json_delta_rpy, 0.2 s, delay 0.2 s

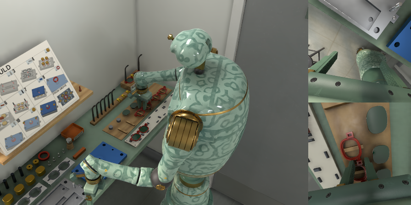R 374 -417 853, 0 -1 -100, 94 -33 0, 25. L 387 263 910, 0 0 -100, 0 -100 0, 110. Base. Camera -93 1138 2321, 18 -73 -66, -97 -26 1

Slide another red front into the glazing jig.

{"right": {"position": {"x": 0.3, "y": -0.1, "z": 0.9}, "grip": 0.00}}
